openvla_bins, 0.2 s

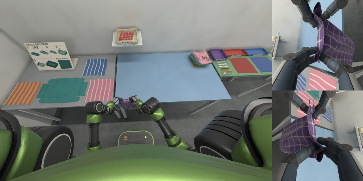R -34 70 740, -53 -35 77, -1 -91 -42, 0, tips 0 -6 143, 12 7 145, -12 7 145. L -122 78 742, 50 -38 78, 2 91 42, 0, tips 0 6 143, 12 -6 145, -12 -7 145. Base. Camera 1673, 0 -48 -88

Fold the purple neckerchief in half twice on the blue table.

128 126 133 127 128 128 0 128 128 128 128 128 128 128 128 128 128 126 133 126 127 129 0 128 128 128 128 128 128 128 128 128 128 128 128
